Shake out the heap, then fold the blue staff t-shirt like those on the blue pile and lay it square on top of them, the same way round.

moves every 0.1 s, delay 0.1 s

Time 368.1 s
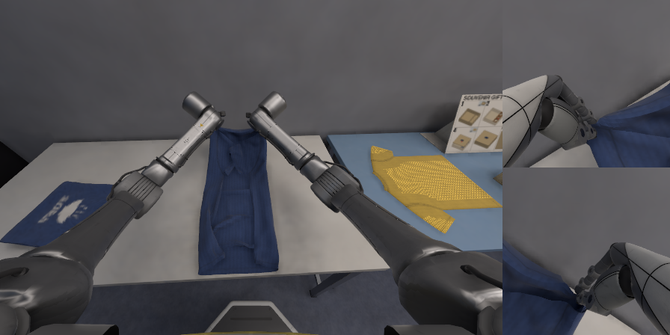C548 R511620430499598521494479598000t517542634i526554636m503548633r489550631e556600320 L453620430499598520506520402000t517461634i525445636m504448636r489449631e419602318 E500546

R500487487t505537480e506499501 L500483485t505461480
R500481482499499499500t505537480 L500475477499500501500t505461480
R500480479498499499500t505537480 L500472474t505461480
R499480480498500500500t505537480 L501472475498500500500t505461480
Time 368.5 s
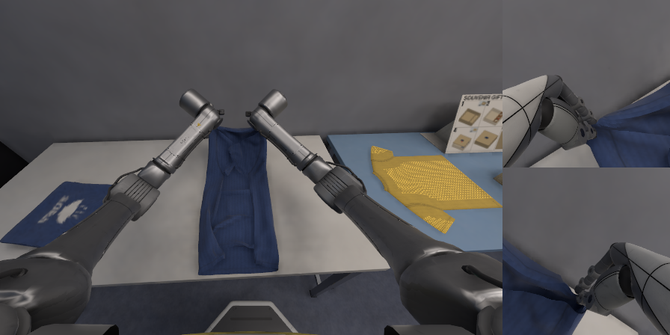C548 R511616425499598520494480598000t517542634i526554636m503548633r489550631e559601320 L453615425499598520506520402000t517461634i525445636m504448636r489449631e416603317 E500546

R499481480498500500500t505537480 L501473476498500500500t505461480
R499481479497500500500t505537480 L500475475497500500500t505461480
R500482475496500499500t505537480 L499479473496500500500t505461480
R500484472496500499500t505537480 L500482471495500500500t505461480
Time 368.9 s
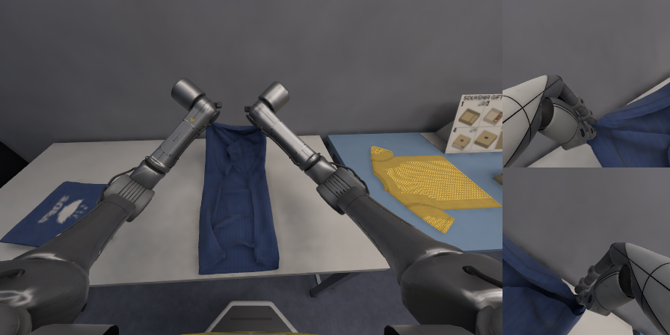C548 R511608417499598518494482598000t517542634i526555636m503548633r489550631e561601319 L453604415499598518506518402000t517461634i525445636m504448636r489449631e413603316 E500546

R500484472496500499500t505537480 L500483470495500500500t505461480
R500484472495500500500t505537480 L500482470495500500500t505461480
R500485472495500500500t505537480 L500482471495500500500t505461480
R499488478496500499500t505537480 L500486477496500500500t505461480
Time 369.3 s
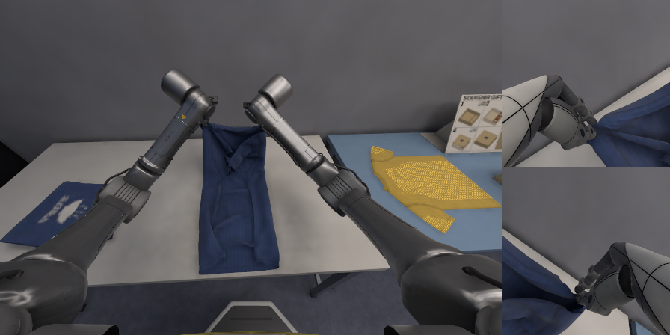C548 R510602406499599513494487599000t517542634i526555636m503548633r489550631e562603319 L452597403499599513506513401000t517461634i525445636m504448636r489449631e411603315 E500546

R500493488t505537480 L500492488t505461480
Rt505537480 Lt505461480
Rt505537480 Lt505461480
Rt505537480 Lt505461480
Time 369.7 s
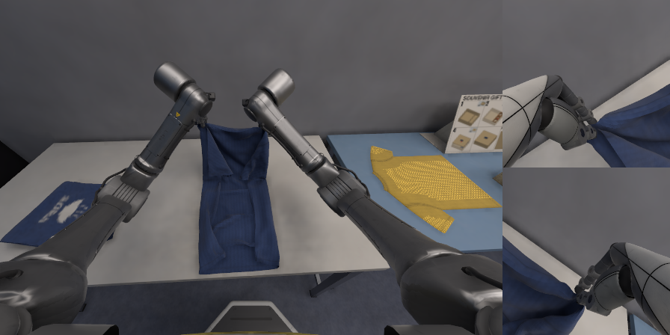C548 R510599400500600510494491599000t517542634i526555636m503548633r489550631e561603319 L452594397499600509506509401000t517461634i525445636m504448636r489449631e411603316 E500546

Rt505537480 Lt505461480
Rt505537480 L501498498t505461480
Rt505537480 Lt505461480 B497500500
Rt505537480 Lt505461480 B486499500
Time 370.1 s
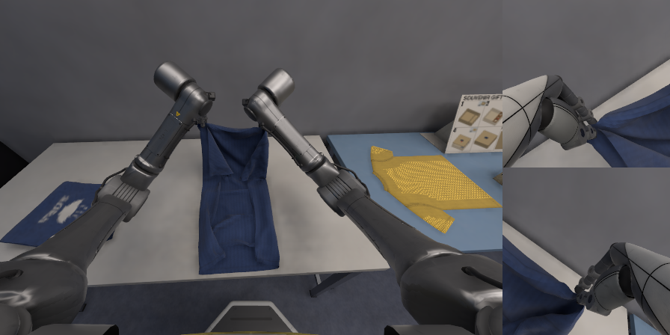C548 R510599400500600509494491599000t517543634i526555636m503548633r489550631e561603319 L452594397499600509506509401000t517461634i525445636m504448636r489449631e411603316 E500546

Rt505537480 Lt505461480 B471498500
Rt505537480 Lt505461480 B457498500
Rt505537480 Lt505461480 B448498500
Rt505537480 Lt505461480 B445497500
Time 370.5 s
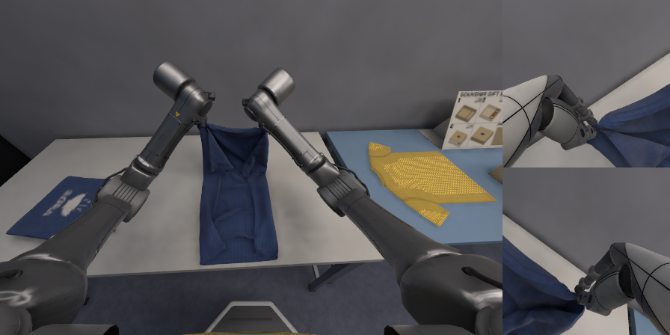C548 R510599399500600509494491599000t517543634i526555636m503548633r489550631e561603317 L452594396499600509506509401000t517461634i525445636m504448636r489449631e411603313 E500546

Rt505537481 Lt505461480 B450497501
Rt505537481 Lt505461480 B460498501
Rt505536480 Lt505461480 B475499500
Rt505536480 Lt505461480
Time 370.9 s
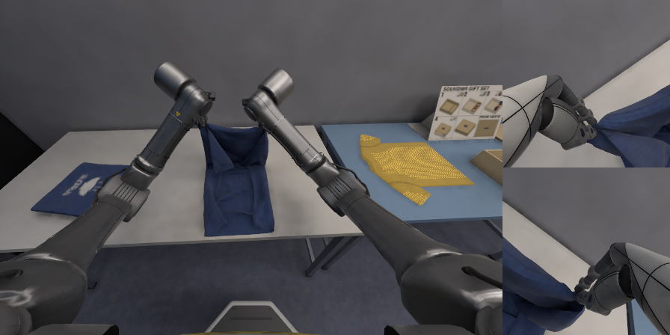C547 R510599401500600510494491599000t517543634i526555636m503548633r488550631e561603321 L452593398499600509506510401000t517460634i525445636m504448636r489449631e411603318 E500546

Rt505536480 Lt505461480
Rt505536480 Lt505461480
Rt505536480 Lt505461480
Rt505536480 Lt505461480
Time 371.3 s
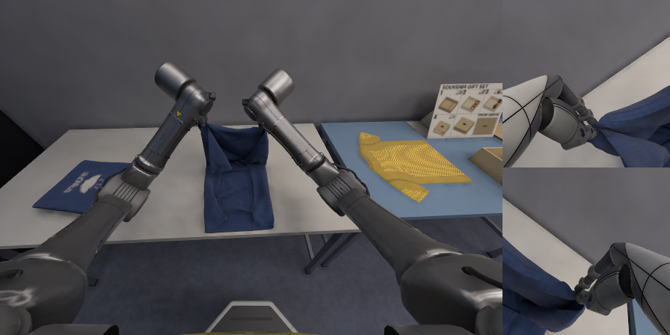C548 R510600401500600509494491599000t517543634i526555636m503548633r488550631e561602318 L452595397499600509506509401000t517460634i525445636m504448636r489449631e411602315 E500546

Rt505536480 Lt505461480
Rt505536480 Lt505461480
Rt505536480 Lt505461480
Rt505536480 Lt505461480
